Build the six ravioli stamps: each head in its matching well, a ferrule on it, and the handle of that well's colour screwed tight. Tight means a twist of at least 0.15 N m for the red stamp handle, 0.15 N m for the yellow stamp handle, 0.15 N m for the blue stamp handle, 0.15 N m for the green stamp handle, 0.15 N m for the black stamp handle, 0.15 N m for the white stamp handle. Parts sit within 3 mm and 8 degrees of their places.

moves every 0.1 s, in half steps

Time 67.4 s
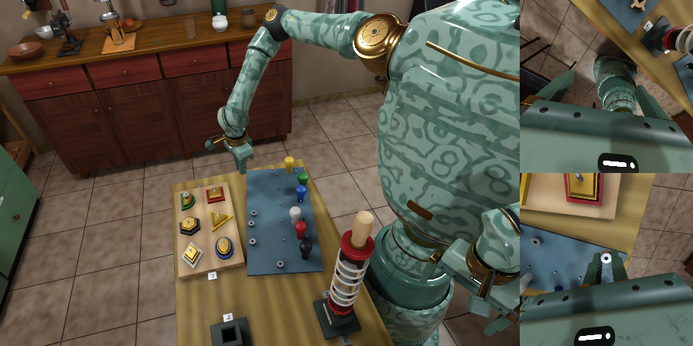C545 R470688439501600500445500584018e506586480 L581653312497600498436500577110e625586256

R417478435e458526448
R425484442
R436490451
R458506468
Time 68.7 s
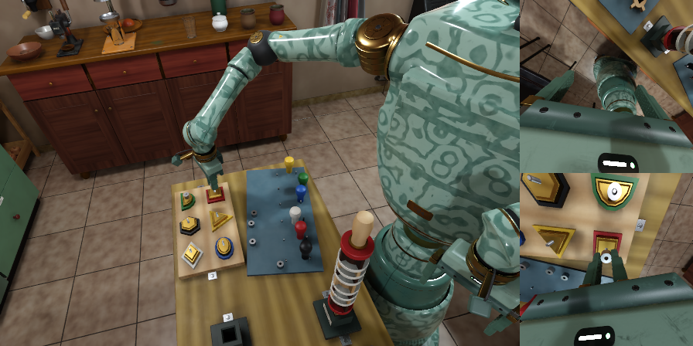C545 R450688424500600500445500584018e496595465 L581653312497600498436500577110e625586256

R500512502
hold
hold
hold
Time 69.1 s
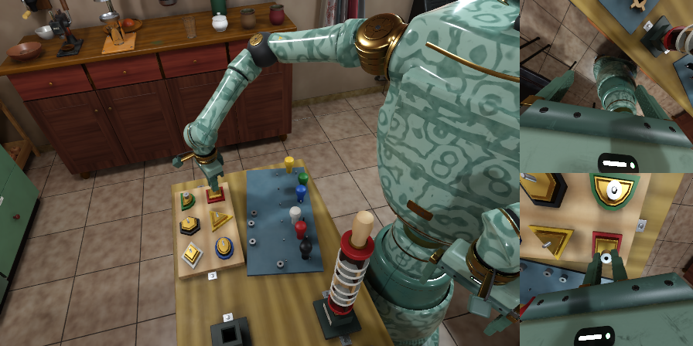C545 R450690424500600500445500584018e496595464 L581653312497600498436500577110e625586256

R502506500
R500514500
R500518500
R500516500
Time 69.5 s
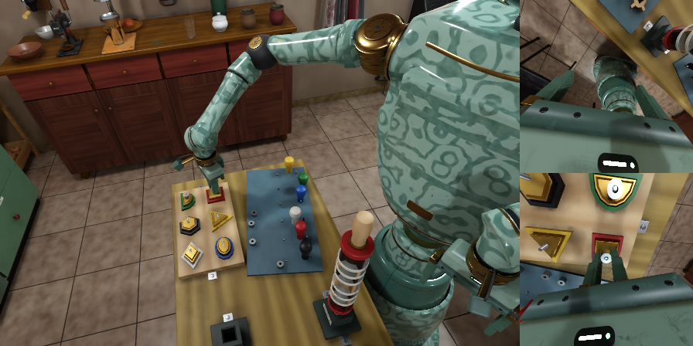C545 R450693424500600500445500584018e496597463 L581653312497600498436500577110e625586256

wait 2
R500500500
hold
R502500500500500500513
hold
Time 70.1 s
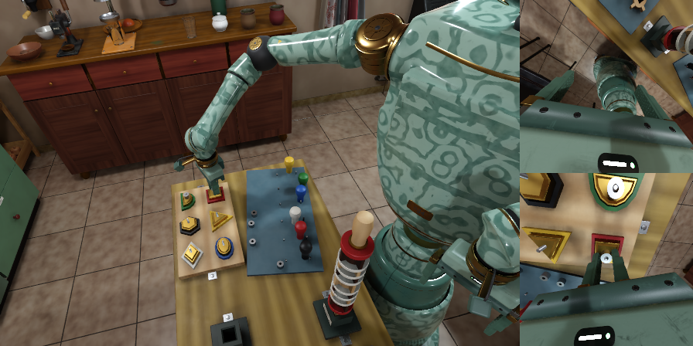C545 R451694424500600500445500584031e495597463 L581653312497600498436500577110e625586256

hold
hold
R500496500
R500484500
R502468500
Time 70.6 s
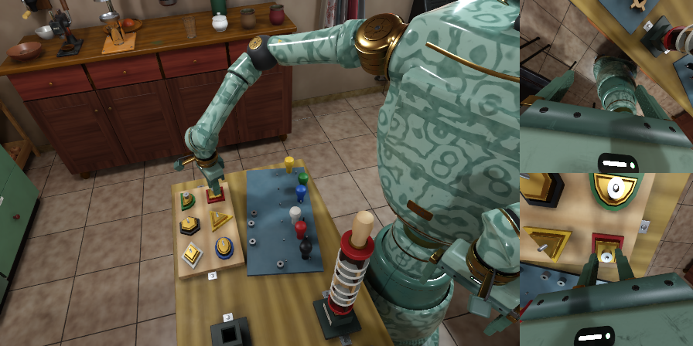C545 R450692424500600500445500584031e496597463 L581653312497600498436500577110e625586256

R512450495
R525446485
R551474468
R579510453500498500500
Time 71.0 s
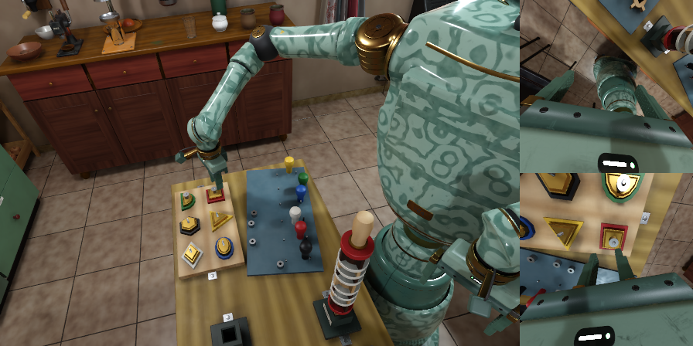C545 R457684420500600500445500584031e497592468 L581653312497600498436500577110e625586256

R593528446
R595532446500496498500
R587532450
R574530458
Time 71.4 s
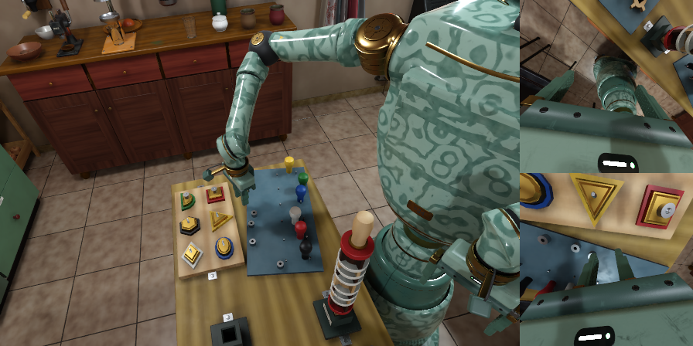C545 R477690408500600500443500582031e497596466 L581653312497600498436500577110e625586256

R547530473
R523528487
R508516497
hold
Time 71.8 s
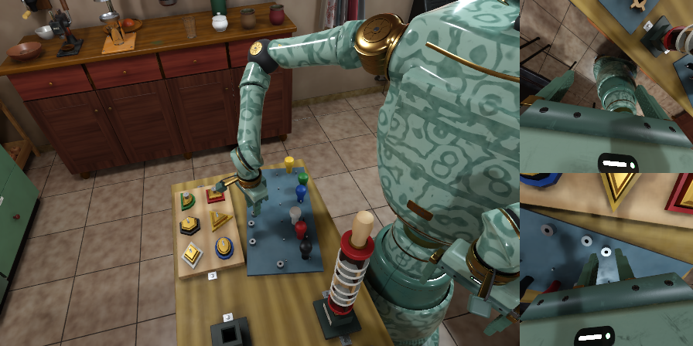C545 R483696404500600500443500582031e496600463 L581653312497600498436500577110e625586256

R500500500
hold
R500500500
R500510500
R500520500
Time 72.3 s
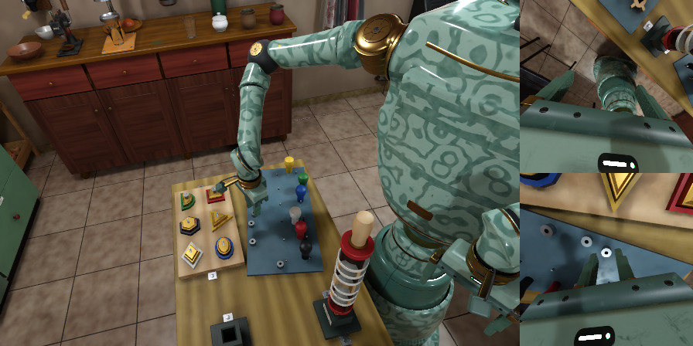C545 R483696404500600500443500582031e496600462 L581653312497600498436500577110e625586256

R502524500
R502522500
R500514500
hold
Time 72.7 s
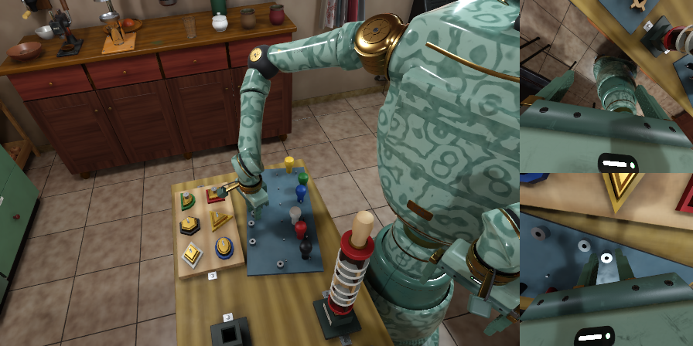C545 R483701404501600500443500582031e496603461 L581653312497600498436500577110e625586256

hold
R502498500500500502469
hold
hold
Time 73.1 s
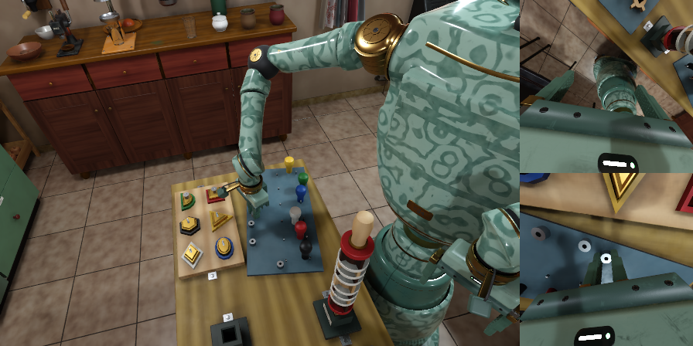C545 R483701404500600500443500582017e496603461 L581653312497600498436500577110e625586256

hold
hold
hold
R498484500
R494466501
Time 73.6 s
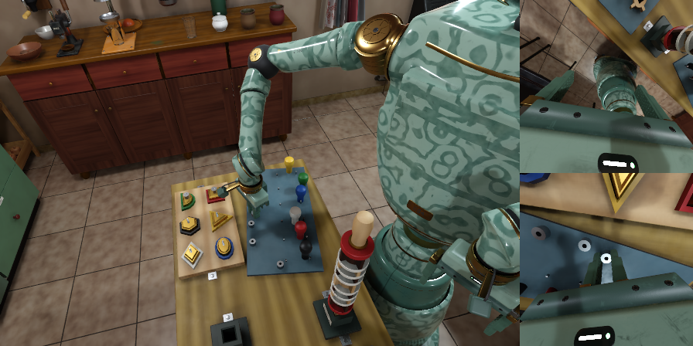C545 R483701404500600500443500582017e496602461 L581653312497600498436500577110e625586256

R483448496
R467438491e495468507
R438446487e489476491
R413458479500500498500e483490472
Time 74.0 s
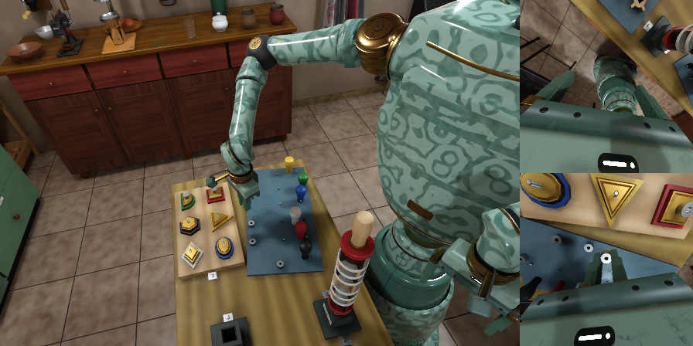C545 R477689403499600500443500582017e495597462 L581653312497600498436500577110e625586256

R407474478
R415484481
R442500486
R467512491
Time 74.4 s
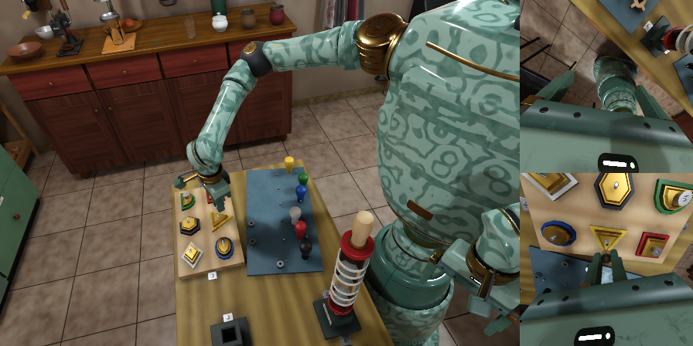C545 R457685398501600500443501582017e491598454 L581653312497600498436500577110e625586256

R486514498
R496508500
hold
hold
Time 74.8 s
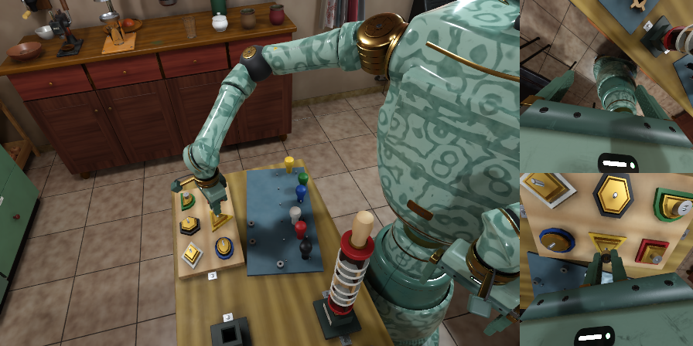C545 R455687398500600500443500582017e491599452 L581653312497600498436500577110e625586256

hold
R500504500
R500506500
R502510500
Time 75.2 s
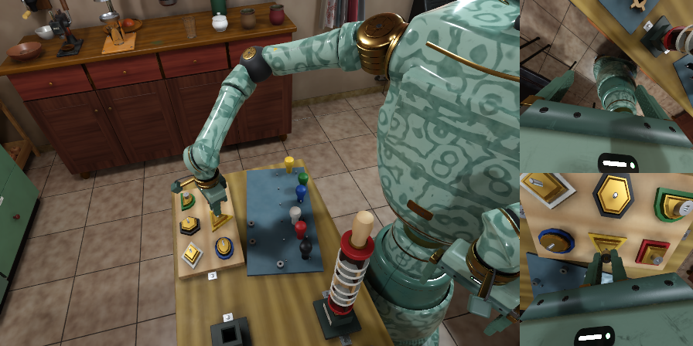C545 R455688398500600500443500582017e491600452 L581653312497600498436500577110e625586256

R502512502
R500508502
R500502500
hold
hold
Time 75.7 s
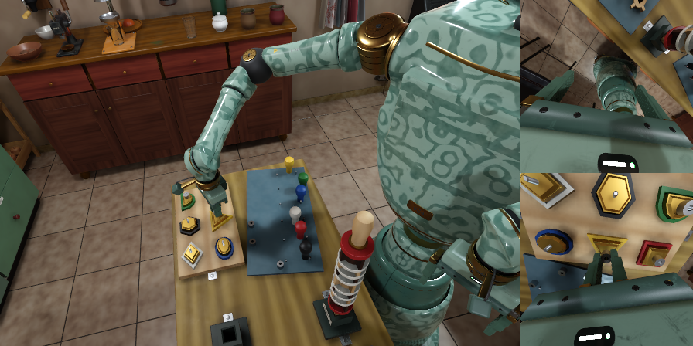C545 R455690398500600500443500582017e491600451 L581653312497600498436500577110e625586256

R502506500
R500514500
R500516500
R500514500
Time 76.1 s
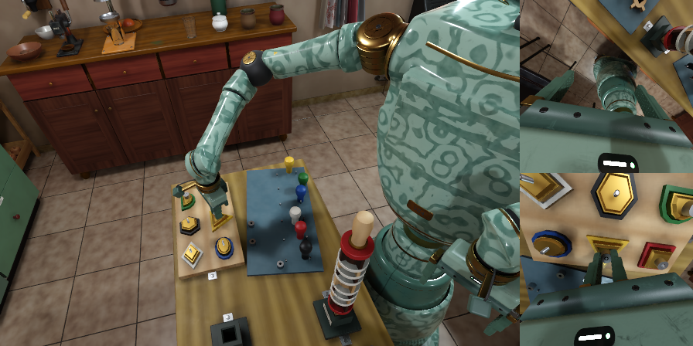C545 R455693398500600500443500582017e491602450 L581653312497600498436500577110e625586256

hold
R500502502
hold
hold
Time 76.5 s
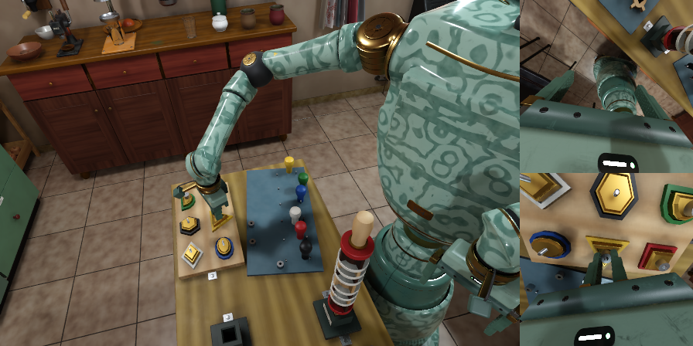C545 R455693398500600500443500582017e491602450 L581653312497600498436500577110e625586256

R502500500500500500514
hold
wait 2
R500496500
R500486500
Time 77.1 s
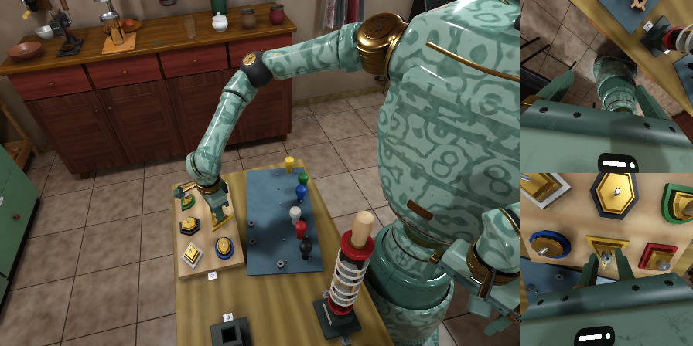C545 R456693398500600500443500582031e491602450 L581653312497600498436500577110e625586256

R504472500
R516458498
R532450497
R557462492500498500500
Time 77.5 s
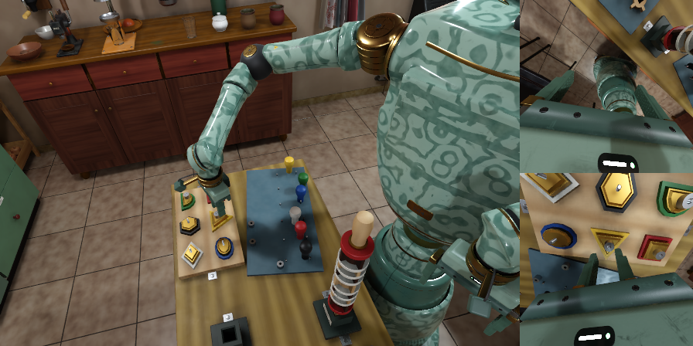C545 R458686398500600500443500582031e492598454 L581653312497600498436500577110e625586256

R581486489500496500500
R585508489500496500500
R577524490500496500500
R557540492
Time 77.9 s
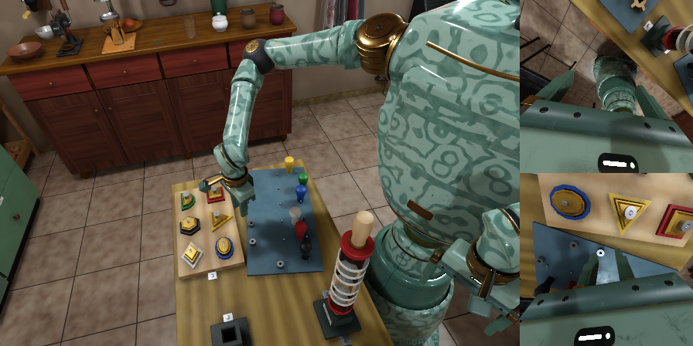C545 R476686395499600500441500581031e493598458 L581653312497600498436500577110e625586256

R536550494
R518546498500500498500
R506532501
R502516502
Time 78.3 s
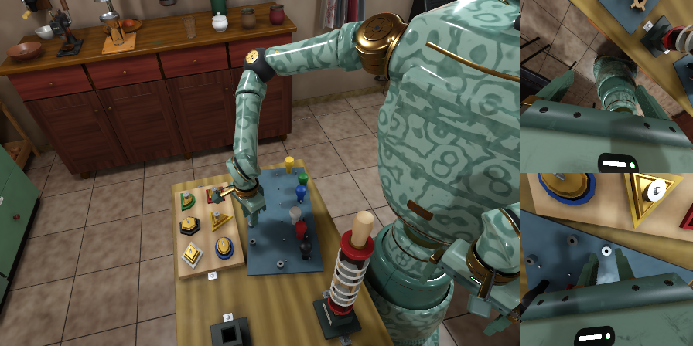C545 R481695394500600500441500580031e493603455 L581653312497600498436500577110e625586256

hold
hold
hold
R500510500e497500492
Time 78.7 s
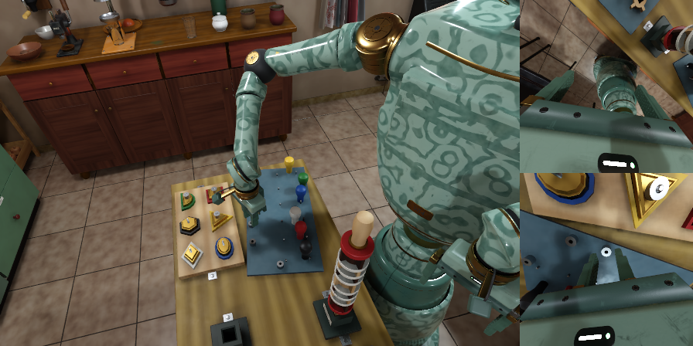C545 R481696394500600500441500580031e493603455 L581653312497600498436500577110e625586256

R500520500
R500524498
R500524500
R500512500
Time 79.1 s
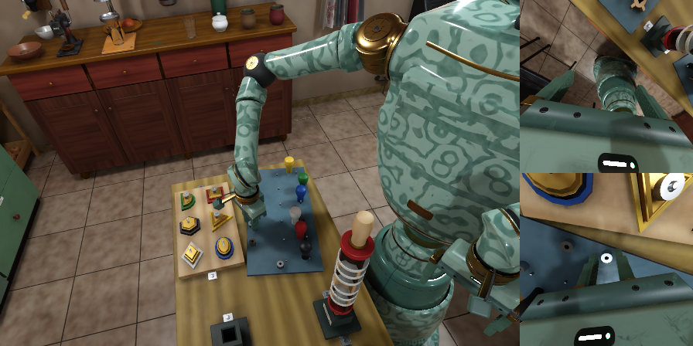C545 R481701394500600500441500581031e493605453 L581653312497600498436500577110e625586256

hold
hold
R502500502500500500469
hold
hold
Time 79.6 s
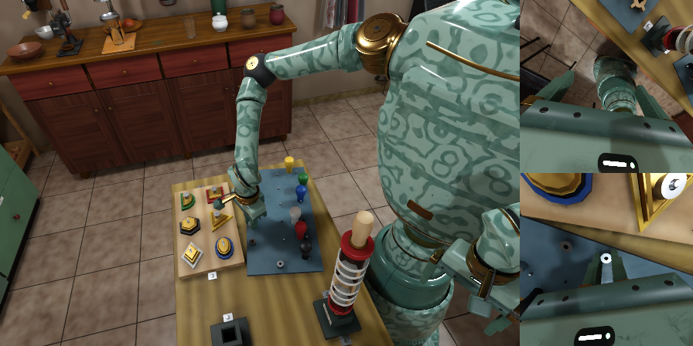C545 R481701394500600500441500580018e493605453 L581653312497600498436500577110e625586256

hold
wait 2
R498484500
R496468498
R484450498
